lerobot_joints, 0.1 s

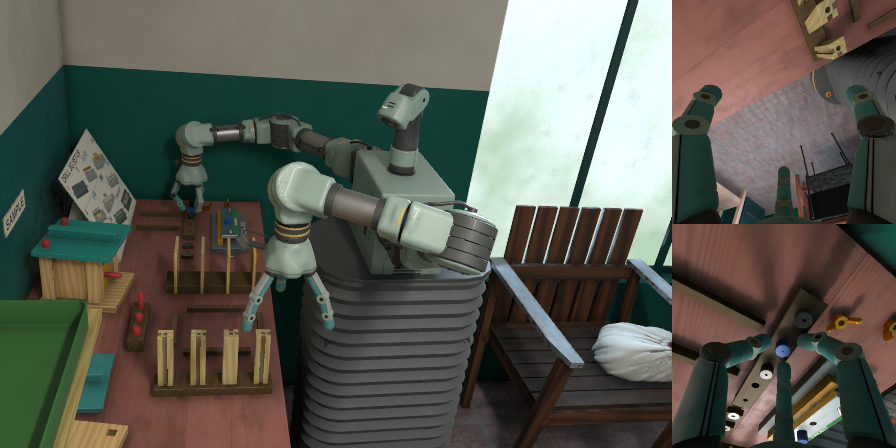R joints 87 63 -92 69 122 -102 -141, 514 -531 36, 0 0 -100, -100 2 0, 36, tips 0 -26 146, 22 13 147, -23 13 147. L joints -5 118 23 112 -96 115 -98, 339 419 288, 0 0 -100, 0 -100 0, 142, tips 0 82 147, 71 -41 147, -71 -41 147. Torso joints 309. Base. Camera 493 1381 946, -21 -87 -44, -98 18 10
{"right_j1.pos": 86.8, "right_j2.pos": 63.0, "right_j3.pos": -92.5, "right_j4.pos": 68.9, "right_j5.pos": 122.1, "right_j6.pos": -101.8, "right_j7.pos": -141.2, "right_grip.pos": 25, "right_thumb_x.pos": 0.0, "right_thumb_y.pos": -25.6, "right_thumb_z.pos": 146.4, "right_index_x.pos": 22.4, "right_index_y.pos": 13.2, "right_index_z.pos": 146.6, "right_middle_x.pos": -22.7, "right_middle_y.pos": 12.9, "right_middle_z.pos": 146.7, "left_j1.pos": -5.0, "left_j2.pos": 117.7, "left_j3.pos": 22.9, "left_j4.pos": 111.8, "left_j5.pos": -96.4, "left_j6.pos": 115.3, "left_j7.pos": -98.4, "left_grip.pos": 100, "left_thumb_x.pos": 0.0, "left_thumb_y.pos": 82.0, "left_thumb_z.pos": 146.6, "left_index_x.pos": 71.1, "left_index_y.pos": -41.1, "left_index_z.pos": 146.5, "left_middle_x.pos": -71.1, "left_middle_y.pos": -41.1, "left_middle_z.pos": 146.5, "t1.pos": 308.6, "forward.pos": 0.0, "left.pos": 0.0, "turn_left.pos": 0.0}

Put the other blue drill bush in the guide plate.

{"right_j1.pos": 86.8, "right_j2.pos": 63.4, "right_j3.pos": -92.6, "right_j4.pos": 70.4, "right_j5.pos": 121.9, "right_j6.pos": -101.6, "right_j7.pos": -140.1, "right_grip.pos": 26, "right_thumb_x.pos": 0.0, "right_thumb_y.pos": -25.1, "right_thumb_z.pos": 146.3, "right_index_x.pos": 22.2, "right_index_y.pos": 13.4, "right_index_z.pos": 146.7, "right_middle_x.pos": -22.1, "right_middle_y.pos": 12.8, "right_middle_z.pos": 146.4, "left_j1.pos": -5.0, "left_j2.pos": 117.7, "left_j3.pos": 22.9, "left_j4.pos": 111.8, "left_j5.pos": -96.4, "left_j6.pos": 115.4, "left_j7.pos": -98.4, "left_grip.pos": 100, "left_thumb_x.pos": 0.0, "left_thumb_y.pos": 82.0, "left_thumb_z.pos": 146.6, "left_index_x.pos": 71.1, "left_index_y.pos": -41.1, "left_index_z.pos": 146.5, "left_middle_x.pos": -71.1, "left_middle_y.pos": -41.1, "left_middle_z.pos": 146.5, "t1.pos": 308.6, "forward.pos": 0.0, "left.pos": 0.0, "turn_left.pos": 0.0}
